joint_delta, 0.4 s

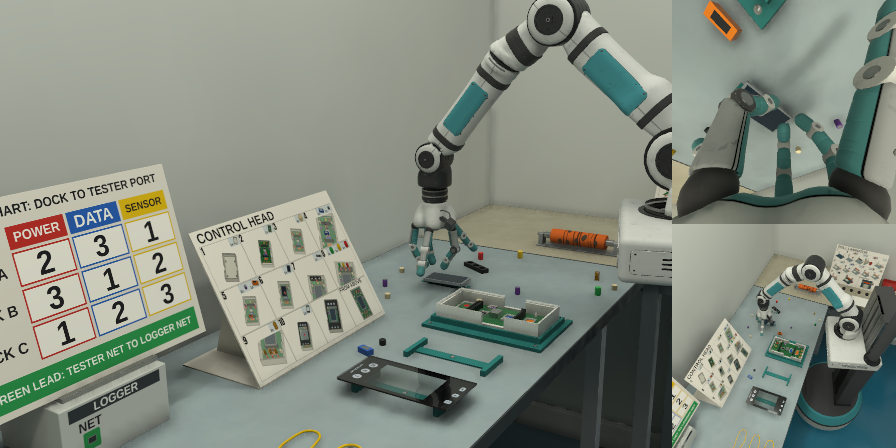R joints 18 39 103 -3 38 5, 565 -173 72, -1 -3 -100, 93 -37 0, 29, tips 0 -23 147, 112 -37 130, 13 18 147, -13 18 147, -110 -36 132. Torso joints 700. Base. Camera 180 1541 616, 33 -91 -25, -94 -34 -3

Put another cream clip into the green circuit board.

R553649245520604584501t500500500i500500500m500500500r501499500l497499497 B500500500
